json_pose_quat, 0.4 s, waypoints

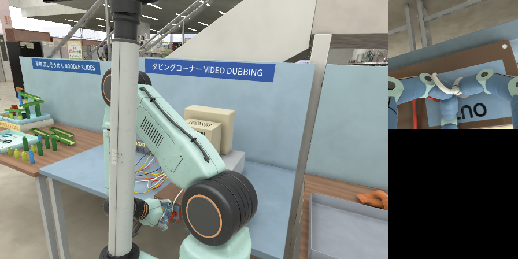R 234 287 45, 80 -13 -59, 52 65 56, 6, tips 0 -9 131, 14 7 134, -8 -1 130. Base. Camera -411 -118 622, 87 40 -29, 43 -90 4
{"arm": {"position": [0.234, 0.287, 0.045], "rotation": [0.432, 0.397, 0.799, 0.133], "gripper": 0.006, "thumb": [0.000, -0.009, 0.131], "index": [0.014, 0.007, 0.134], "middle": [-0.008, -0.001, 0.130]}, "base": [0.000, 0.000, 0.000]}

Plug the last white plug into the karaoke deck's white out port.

{"arm": {"position": [0.243, 0.286, 0.044], "rotation": [0.429, 0.401, 0.798, 0.134], "gripper": 0.000, "thumb": [0.000, 0.003, 0.123], "index": [-0.006, -0.004, 0.118], "middle": [0.007, -0.004, 0.118]}}
